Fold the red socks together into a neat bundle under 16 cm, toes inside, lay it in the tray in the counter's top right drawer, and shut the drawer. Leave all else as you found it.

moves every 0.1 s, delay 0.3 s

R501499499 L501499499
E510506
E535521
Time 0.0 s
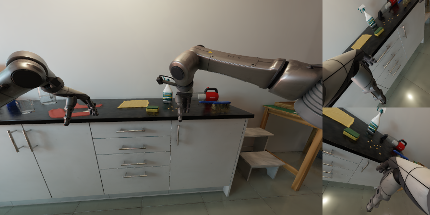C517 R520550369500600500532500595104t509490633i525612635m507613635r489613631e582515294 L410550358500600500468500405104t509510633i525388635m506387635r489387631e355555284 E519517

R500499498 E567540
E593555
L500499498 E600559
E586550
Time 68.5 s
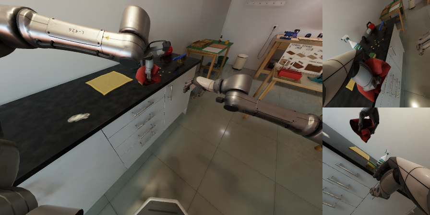C544 R531594369464587534437451560032t515527634i525575635m507575636r489575631e632578283 L483565363500600501501501400005t517462631i523434632m507447636r488448632e395510313 E505543

R451519503503498503500 Lt500487495
R452519504503498503500 Lt500487495
R452519504503498503500 Lt500487495
R453518503503498502500 Lt500487495
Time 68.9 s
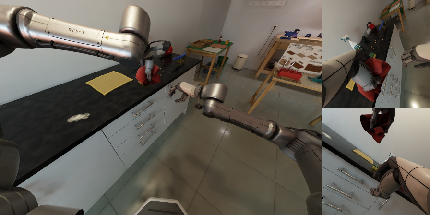C544 R510603371459584536437446556032t515527634i525575635m507575636r489575631e617595291 L483565363500600501501501400005t517462631i523434632m507447636r488448632e395510313 E505543

R454518503502499502500 Lt500487495
R460515503502499503500 Lt500487495
R469512502502499502500 Lt500487495
R481507500502499501500 Lt500487495
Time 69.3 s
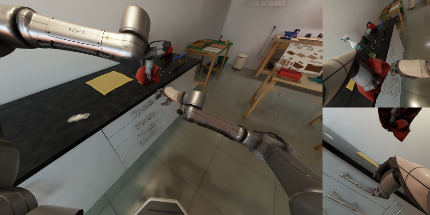C544 R490611373456582537437442553032t515527634i525575635m507575636r489575631e599608296 L483565363500600501501501400005t517462631i523434632m507447636r488448632e395510313 E505543

R492503499 Lt500487495
R499500499 Lt500487495
Lt500487495
Lt500487495
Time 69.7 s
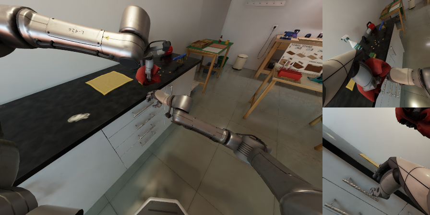C544 R481614374454580538438440550032t515527634i525575635m507575636r489575631e591613297 L483565363500600501501501400005t517462631i523434632m507447636r488448632e396510313 E505543

Lt500487495
Lt500487495
R501499499 Lt500487495
Lt500487495
R501499499 Lt500487495
Lt500487495
Lt500487495
Lt500487495
Lt500487495
R499501500501500501500 Lt500487495
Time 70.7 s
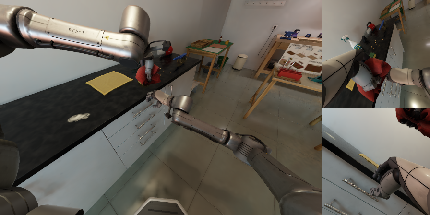C544 R481614374454580538438440550032t515527634i525575635m507575636r489575631e591613297 L483565363500600500501500400005t517462631i523434632m507447636r488448632e395510313 E505543

R495512503503500504500 Lt500487495
R490525507506500507500 Lt500487495
R486535512509500510500 Lt500487495
R483538514509500511500 Lt500487495
R483533513507500509500 Lt500487495
R484526511504501505500 Lt500487495
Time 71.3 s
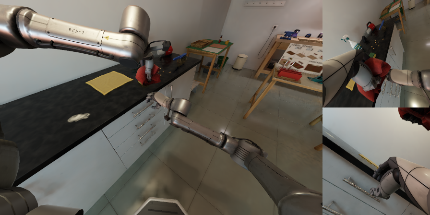C544 R477621377448574542442433547032t515527634i525575635m507575636r489575631e584623290 L483565363500600501501501400005t517462631i523434632m507447636r488448632e395510313 E505543

R485520511502501502500 Lt500487495
R486518511 Lt500487495
R486515512 Lt500487495
R484516512 Lt500487495
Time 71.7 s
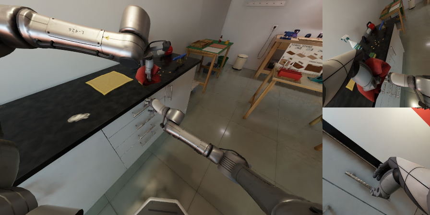C544 R470634383441565548450424541032t515527634i525575635m507575636r489575631e571630286 L483565363500600501501501400005t517462631i523434632m507447636r488448632e396510313 E505543

R489508508 Lt500487495
Lt500487495
Lt500487495
Lt500487495
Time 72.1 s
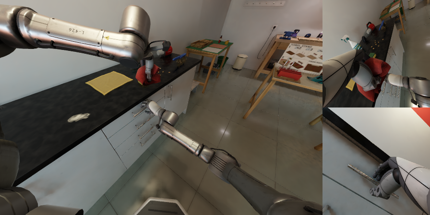C544 R464641387440564549451423541032t515527634i525575635m507575636r489575631e564630288 L483565363500600500501500400005t517462631i523434632m507447636r488448632e396510313 E505543

Lt500487495
Lt500487495
Rt500503500i500497500m500496500r500497500 Lt500487495
Rt501505500i500495500m500494500r500495500 Lt500487495
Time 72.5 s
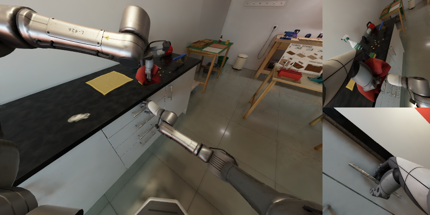C544 R464641388441564549450423541032t515527634i525575635m507575636r489575631e564630288 L483565363500600501501501400005t517462631i523434632m507447636r488448632e395510313 E505543

Lt500487495
Rt501504500i500495500m500494500r500495500 Lt500487495
Rt501504500i500495500m500494500r500495500 Lt500487495
Ri500495500m500494500 Lt500487495
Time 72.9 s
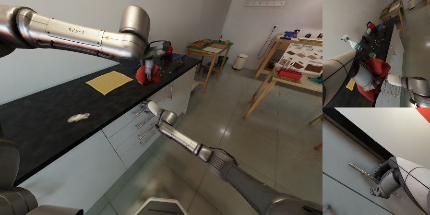C544 R464641387441564549450423541025t515530634i525571635m507571636r489572631e564630288 L483565363500600500501500400005t517462631i523434632m507447636r488448632e396510313 E505543

Rt501504500i500495500m500494500r500495500 Lt500487495
Rt501504500i500495500m500494500r500495500 Lt500487495
Rt501504500i500495500m500494500r500495500 Lt500487495
Rt501504500i500495500m500494499r500495500 Lt500487495
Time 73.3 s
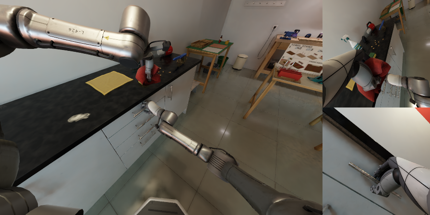C544 R464641387441564549450423541014t516534634i525566635m507564636r489566631e564630288 L483565363500600500501500400005t517462631i523434632m507447636r488448632e396510313 E505543

Rt501504500i500495500r500495500 Lt500487495
Rt501504500i500495500r500495500 Lt500487495
Rt501504500i500495500m500499500r500496500 Lt500487495
Rt501504500r500499500 Lt500487495
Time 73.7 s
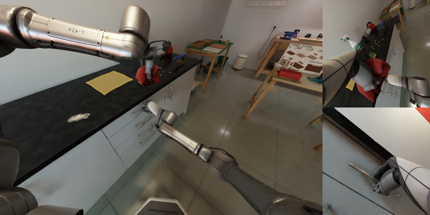C544 R464641387441564549450423541003t517539634i525560636m507557635r489560631e564630288 L483565363500600500501500400005t517462631i523434632m507447636r488448632e396510313 E505543

R504500496t501507498i499494498m500498500r500498499 Lt500487495
R510502491t503528487i496482491m499492496r500495498 Lt500487495
R516502486t506544473i493470483m499487492r500491496 Lt500487495
R521502482t508547466i491466480m498484490 Lt500487495
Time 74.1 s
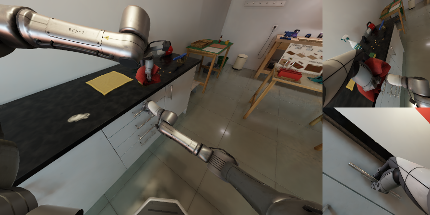C544 R464641387441564549450423541000t517542635i525558637m507555635r489558632e564630288 L483565363500600501501500400005t517462631i523434632m507447636r488448632e396510313 E505543

R526501477t507545467i489467481r500490495 Lt500487495
R532500473t506543469 Lt500487495
R536498470t506541470r500493497 Lt500487495
R540498466t506542470i491467481 Lt500487495
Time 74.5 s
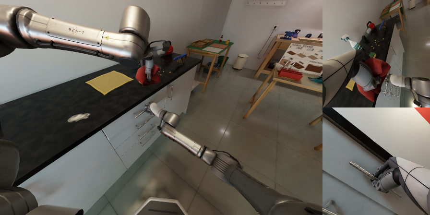C544 R470642382441565548450424541000t519550631i526557636m505551633r489557631e572633282 L483565362500600500501500400005t517462631i523434632m507447636r488448632e396509312 E505543

R543498464t506542470 Lt500487495
R544498463500500500500t506542470m498489493 Lt500487495
R545498463499500499500t506542470 Lt500487495
R544498463499500498500t506542470m498488493 Lt500487495
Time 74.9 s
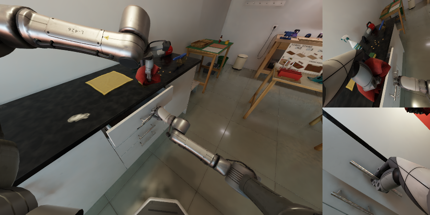C544 R485643370441565548450424541000t519550631i526557636m507550633r488556631e588636271 L483565363500600500501500400005t517462631i523434632m507447636r488448632e396510313 E505543

R544498463499500498500t505542470i491468482 Lt500487495
R544498464498500498500t505542470 Lt500487495
R544498464498500498500t505542470 Lt500487495
R543498464499500498500t505542470 Lt500487495
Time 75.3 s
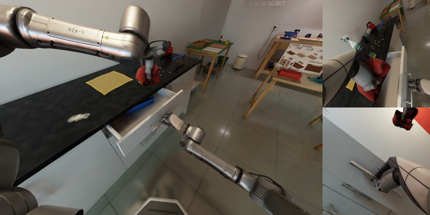C544 R503643356442566548449425542000t519550631i526557636m506550632r488556631e606633256 L483565363500600500501500400005t517462631i523434632m507447636r488448632e395510313 E505543

R543498464499500498500t505542470 Lt500487495
R544498464498500498500t505542470 Lt500487495
R544498464498500498500t505542470 Lt500487495
R543498464498500497500t505542470 Lt500487495
